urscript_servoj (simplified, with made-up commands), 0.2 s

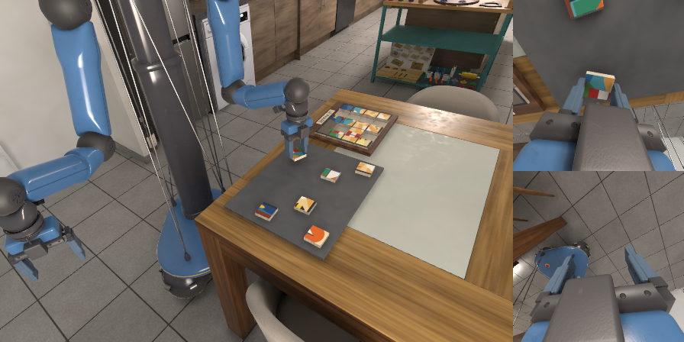R joints 34 16 99 0 -115 -33, 445 -457 855, 0 0 -100, 0 -100 0, 94. L joints 15 -8 121 0 -113 -13, 364 289 819, 0 -1 -100, 2 -100 1, 49. Torso joints 653. Base. Camera 1068 -208 1452, -69 33 -64, 49 87 -8
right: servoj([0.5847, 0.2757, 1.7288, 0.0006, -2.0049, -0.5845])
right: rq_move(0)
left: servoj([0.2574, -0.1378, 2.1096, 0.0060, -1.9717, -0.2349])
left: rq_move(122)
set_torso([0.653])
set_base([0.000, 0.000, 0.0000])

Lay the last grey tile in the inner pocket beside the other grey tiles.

right: servoj([0.5841, 0.2757, 1.7287, -0.0003, -2.0047, -0.5842])
left: servoj([0.4349, -0.1196, 2.0944, 0.0000, -1.9733, -0.0220])
left: rq_move(158)
set_base([0.000, 0.000, -0.0002])
